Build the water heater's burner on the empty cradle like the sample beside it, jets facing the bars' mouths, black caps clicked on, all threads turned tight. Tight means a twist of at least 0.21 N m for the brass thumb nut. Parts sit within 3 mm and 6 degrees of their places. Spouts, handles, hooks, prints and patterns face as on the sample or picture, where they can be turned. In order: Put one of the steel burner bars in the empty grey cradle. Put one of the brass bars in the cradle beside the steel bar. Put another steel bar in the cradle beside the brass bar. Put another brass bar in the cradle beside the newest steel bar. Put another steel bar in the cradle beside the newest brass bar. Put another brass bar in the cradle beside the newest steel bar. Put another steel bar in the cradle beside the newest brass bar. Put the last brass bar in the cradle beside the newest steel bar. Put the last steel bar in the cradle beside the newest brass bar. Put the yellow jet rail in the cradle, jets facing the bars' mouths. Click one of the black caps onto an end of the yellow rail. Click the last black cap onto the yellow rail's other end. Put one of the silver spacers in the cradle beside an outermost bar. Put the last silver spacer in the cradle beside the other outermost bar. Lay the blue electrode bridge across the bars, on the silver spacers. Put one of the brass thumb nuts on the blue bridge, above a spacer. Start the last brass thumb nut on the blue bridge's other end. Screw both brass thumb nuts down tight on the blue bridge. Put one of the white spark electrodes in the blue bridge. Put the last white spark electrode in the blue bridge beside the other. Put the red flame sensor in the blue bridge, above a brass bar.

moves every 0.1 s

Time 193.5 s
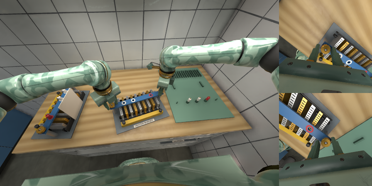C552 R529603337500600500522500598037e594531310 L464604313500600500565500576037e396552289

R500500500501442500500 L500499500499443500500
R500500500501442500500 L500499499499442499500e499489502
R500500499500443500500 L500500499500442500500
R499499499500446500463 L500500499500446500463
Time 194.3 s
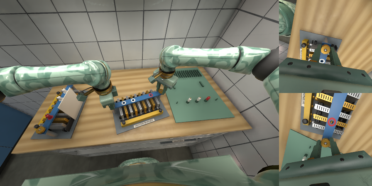C552 R529603337500600500425499566027e596538309 L464604313500600500466500594027e395544290

R500500500500523500500 L500499499500524500500
R500500500500544500500 L500499499500546500500
R500500500500554499500e497485501 L500499499500556500500e501516497
R501500500500556499500 L500499499500558500500
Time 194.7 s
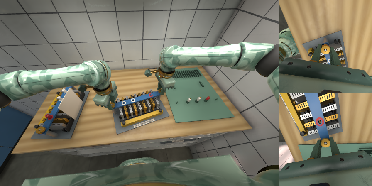C552 R529603337499600501481499598027e595535310 L463604313501600500532500595027e395549289

R501500499500556499500 L500499499500558500500
R501500499499556499500 L500499499500558500500
R501500499499555499500 L500499499501558500500
R501500499499555499500 L500499499501558500500e503516497
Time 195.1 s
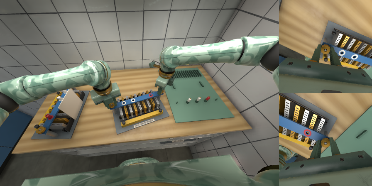C552 R529603338499600501551499586027e594529310 L463604313500600499589500546027e396554288

R501500498499555499500 L500499500501558500500
R500500498499555500500 L500499500501558500500
R500500498499556500500 L500499500501558500500
R500500498499556500500 L500499500501558500500e505518496
